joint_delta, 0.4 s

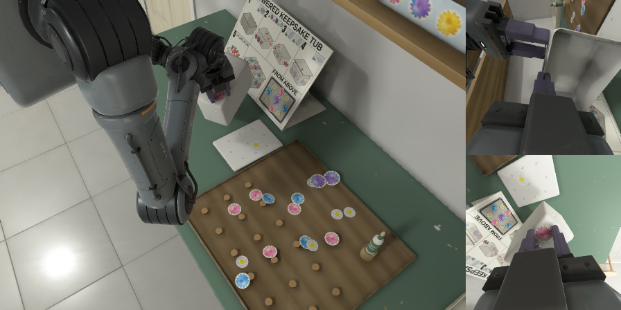R joints -5 14 -40 124 30 -96 121, 353 -72 217, 24 14 -96, -93 31 -19, 37. L joints 34 45 -96 98 22 22 -64, 385 -2 221, 35 -94 -5, 25 14 -96, 2. Torso joints 607. Base. Camera -89 -654 923, 38 45 -81, 76 -66 -1

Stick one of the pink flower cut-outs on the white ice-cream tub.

R500500500500500500500515 L500500500500500501500499 B500500500
